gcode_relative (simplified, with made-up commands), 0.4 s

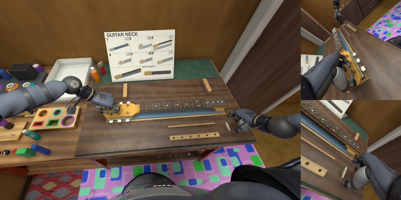R 333 -456 906, 0 0 -100, 100 -9 0, 36, tips 15 11 125, 15 82 126, 6 43 74, -10 40 66, -22 39 60. L 483 136 921, 0 -2 -100, 14 99 -2, 9, tips 17 -30 106, 17 -65 108, 6 -43 74, -10 -40 66, -21 -39 60. Base. Head -9 54. Camera 122 -11 1492, 58 -9 -81, -16 -99 0

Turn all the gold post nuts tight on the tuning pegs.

T1 G91 G1 X0.0 Y0.0 Z0.0 A0.0 B0.0 C0.0 S36.4
T2 G91 G1 X-1.0 Y-1.5 Z-10.8 A-0.2 B0.3 C-23.2 S9.5
